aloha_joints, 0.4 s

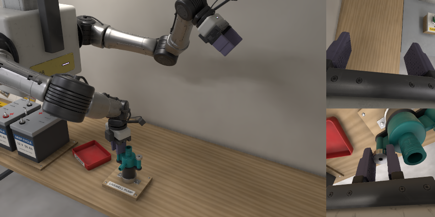R joints 90 8 -124 112 76 -59 -141, 359 11 155, 0 0 -100, 93 -36 0, 22. L joints 79 16 -41 86 27 -95 38, 699 129 593, 82 0 -57, 0 -100 0, 94. Torso joints 462. Base. Camera 865 -691 808, -37 80 -48, 89 44 5
[1.380, 0.282, -0.717, 1.505, 0.479, -1.650, 0.661, 1.00, 1.570, 0.137, -2.160, 1.952, 1.324, -1.029, -2.459, 0.23, 0.462, 0.000, 0.000, 0.000]

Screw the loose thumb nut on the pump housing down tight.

[1.381, 0.281, -0.717, 1.503, 0.479, -1.650, 0.661, 1.00, 1.526, 0.167, -2.109, 1.951, 1.305, -1.085, -1.848, 0.00, 0.462, 0.000, 0.000, 0.000]
